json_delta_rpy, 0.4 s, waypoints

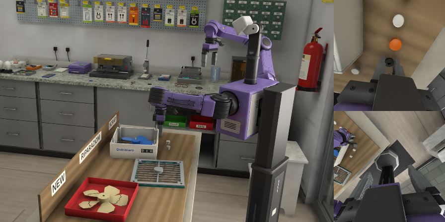R 408 -119 450, 0 0 -100, 0 -100 0, 94. L 535 152 41, 0 0 -100, 65 -76 0, 23. Base. Camera -708 1564 787, 62 -73 -31, -75 -66 5

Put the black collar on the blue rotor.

{"right": {"position": {"x": -0.4, "y": 0.1, "z": 0.1}, "rotation": {"roll": 0.0, "pitch": -0.1, "yaw": 0.0}}, "left": {"position": {"x": -5.1, "y": 38.6, "z": 83.3}, "rotation": {"roll": 0.1, "pitch": 0.0, "yaw": 0.0}, "grip": 0.00}}
